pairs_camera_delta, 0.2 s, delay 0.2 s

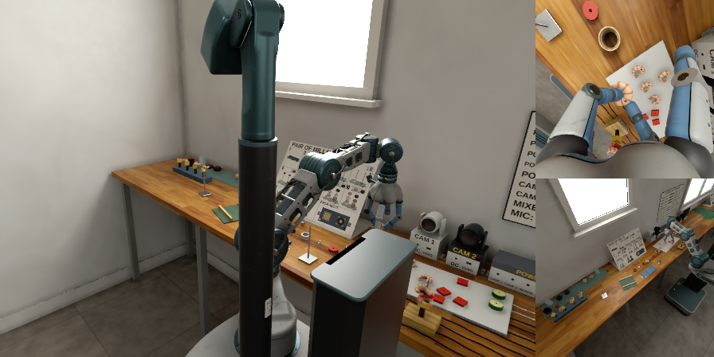R 392 157 1161, 1 94 33, 89 14 -44, 13, tips 0 -17 157, 105 0 152, 0 15 157, -102 0 153. Base. Camera 1558, 2 -94 -33

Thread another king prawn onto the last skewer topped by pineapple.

position x=-2 y=-61 z=+5 rotation rx=+0.6 ry=-5.2 rz=-2.5 grip=-13 thumb thumb_x=+0 thumb_y=+3 thumb_z=-2 index index_x=+0 index_y=+0 index_z=+0 middle middle_x=+0 middle_y=-6 middle_z=-3 ring ring_x=+0 ring_y=+0 ring_z=+0 | base forward=+0 left=+0 turn_left=+0.0
